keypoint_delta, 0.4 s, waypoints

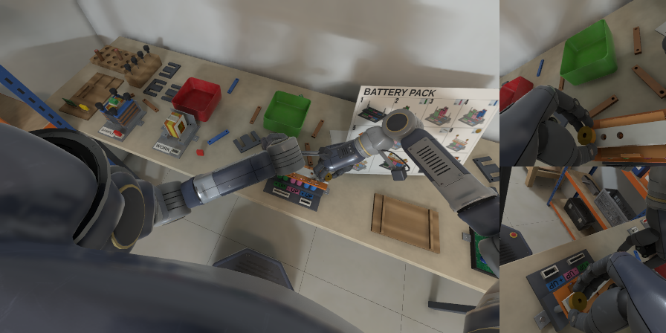R 240 607 287, 0 100 0, -99 0 -11, 20, tips 15 27 124, 24 63 126, 6 62 126, -10 40 66, -22 39 59. L 90 608 351, 0 100 0, 2 0 -100, 20, tips 15 -27 125, 25 -62 126, 7 -62 126, -10 -40 66, -21 -39 60. Base. Head 22 62. Camera 1558, 0 88 47, 100 0 0

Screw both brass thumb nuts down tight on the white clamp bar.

R500500499480500484522501514t502525493i498488496m500491495r500500497l501500498 L501501499487499522512500477t502474492i498511496m499507496r500500495l501499496 B500500500 E500500
